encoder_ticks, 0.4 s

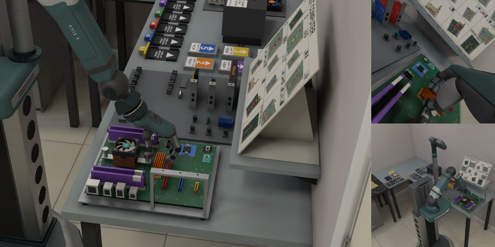R joints -89 44 110 -11 -3, 58 566 46, 3 0 -100, -2 100 0, 27, tips 15 26 124, 24 67 126, 6 68 125. Torso joints 624. Base. Camera 1220 800 1040, -79 -12 -60, -16 99 2
1037,2549,3298,1923,2011,27,15,26,124,24,67,126,6,68,125,624,0,0,2048

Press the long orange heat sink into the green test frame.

1065,2537,3289,1942,2044,28,15,25,125,24,68,126,6,68,125,624,0,0,2048
